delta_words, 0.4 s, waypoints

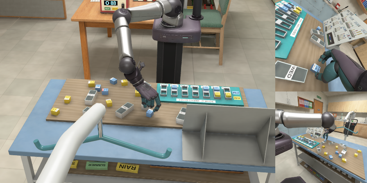R 58 972 1339, 0 100 0, 88 0 -47, 39, tips 15 20 124, 24 74 125, 6 74 126, -10 41 65, -22 39 59. Base. Camera 1037, 0 55 83, 100 0 0

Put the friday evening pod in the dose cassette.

R down 18 away 2 close 7t500505500i500495500m500494499r500500500l500500499 B500500500
